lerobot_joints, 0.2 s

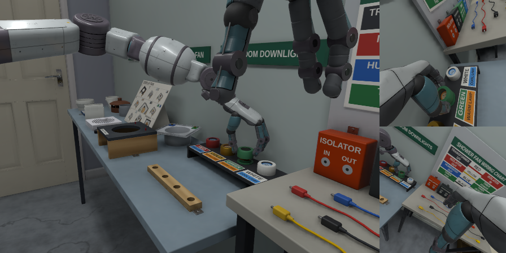R joints 41 109 9 132 91 -65 48, 552 -369 356, 0 0 -100, 100 0 0, 119, tips 21 -14 152, 30 130 154, 6 130 155. L joints 133 29 -119 79 110 -32 -8, 898 40 93, 3 -1 -100, -65 76 -2, 45, tips 21 -24 153, 30 -89 154, 6 -89 155. Torso joints 382. Base. Camera 332 -561 379, 49 83 -25, 86 -50 1
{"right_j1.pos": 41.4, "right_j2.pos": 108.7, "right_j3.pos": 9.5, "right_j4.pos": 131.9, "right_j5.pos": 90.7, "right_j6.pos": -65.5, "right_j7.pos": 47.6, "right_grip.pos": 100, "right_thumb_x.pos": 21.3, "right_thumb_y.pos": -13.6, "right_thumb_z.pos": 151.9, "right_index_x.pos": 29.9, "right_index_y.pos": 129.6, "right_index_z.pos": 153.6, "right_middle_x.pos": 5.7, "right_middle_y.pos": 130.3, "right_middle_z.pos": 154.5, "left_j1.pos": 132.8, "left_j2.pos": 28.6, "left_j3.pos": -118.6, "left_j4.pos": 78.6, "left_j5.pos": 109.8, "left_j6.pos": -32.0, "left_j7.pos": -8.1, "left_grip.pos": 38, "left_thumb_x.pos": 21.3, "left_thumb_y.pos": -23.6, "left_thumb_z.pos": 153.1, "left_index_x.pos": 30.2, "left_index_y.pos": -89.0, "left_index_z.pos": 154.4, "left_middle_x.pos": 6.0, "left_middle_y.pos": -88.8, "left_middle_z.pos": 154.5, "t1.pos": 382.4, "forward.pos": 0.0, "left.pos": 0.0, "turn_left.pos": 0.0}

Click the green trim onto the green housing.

{"right_j1.pos": 41.5, "right_j2.pos": 108.7, "right_j3.pos": 9.5, "right_j4.pos": 131.9, "right_j5.pos": 90.7, "right_j6.pos": -65.5, "right_j7.pos": 47.6, "right_grip.pos": 100, "right_thumb_x.pos": 21.2, "right_thumb_y.pos": -13.5, "right_thumb_z.pos": 151.9, "right_index_x.pos": 30.0, "right_index_y.pos": 129.5, "right_index_z.pos": 153.6, "right_middle_x.pos": 5.7, "right_middle_y.pos": 130.2, "right_middle_z.pos": 154.5, "left_j1.pos": 131.8, "left_j2.pos": 28.5, "left_j3.pos": -118.7, "left_j4.pos": 78.4, "left_j5.pos": 109.0, "left_j6.pos": -31.2, "left_j7.pos": -8.0, "left_grip.pos": 25, "left_thumb_x.pos": 25.3, "left_thumb_y.pos": -61.5, "left_thumb_z.pos": 142.1, "left_index_x.pos": 29.4, "left_index_y.pos": -66.1, "left_index_z.pos": 148.4, "left_middle_x.pos": 6.6, "left_middle_y.pos": -75.7, "left_middle_z.pos": 150.5, "t1.pos": 382.4, "forward.pos": 0.0, "left.pos": 0.0, "turn_left.pos": 0.0}
